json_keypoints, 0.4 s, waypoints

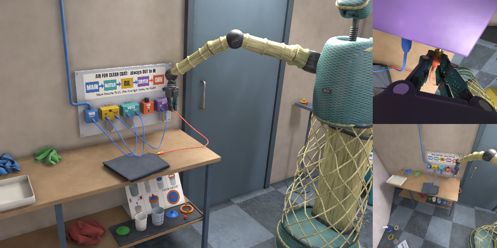R 776 -762 1012, -1 8 -100, -100 2 1, 16. Base. Camera 1908 1177 1774, -50 -78 -36, -85 53 3
{"arm": {"points": [776.4, -772.0, 1131.2, 793.9, -762.6, 1011.5, 757.7, -761.9, 1011.7]}, "base": [0.0, 0.0, 0.000]}

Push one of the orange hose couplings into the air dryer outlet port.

{"arm": {"points": [775.8, -782.1, 1131.2, 785.3, -772.6, 1011.6, 765.3, -772.2, 1011.7]}, "base": [0.1, 0.0, 0.000]}
